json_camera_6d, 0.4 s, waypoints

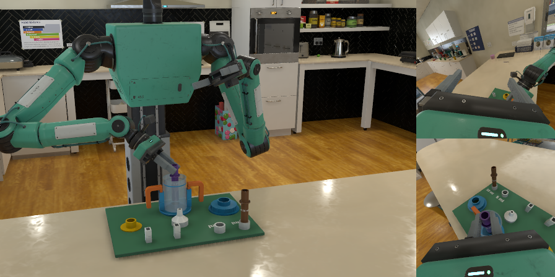R -105 92 1421, 79 62 -7, -29 27 -92, 20. L 5 -181 1404, -60 29 -74, -70 26 67, 110. Base. Camera 1515, 0 -96 -28
{"right": {"position": [-0.105, 0.092, 1.421], "rotation": [0.547, -0.741, -0.388, -0.290, 0.267, -0.919], "gripper": 0.020}, "left": {"position": [0.005, -0.181, 1.404], "rotation": [-0.387, -0.921, -0.049, -0.698, 0.258, 0.668], "gripper": 0.110}, "base": [0.000, 0.000, 0.000]}

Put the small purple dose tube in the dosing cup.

{"right": {"position": [-0.105, 0.096, 1.421], "rotation": [0.548, -0.741, -0.387, -0.290, 0.266, -0.919], "gripper": 0.000}, "left": {"position": [0.006, -0.181, 1.404], "rotation": [-0.387, -0.921, -0.048, -0.698, 0.258, 0.668], "gripper": 0.110}, "base": [0.000, 0.000, 0.000]}
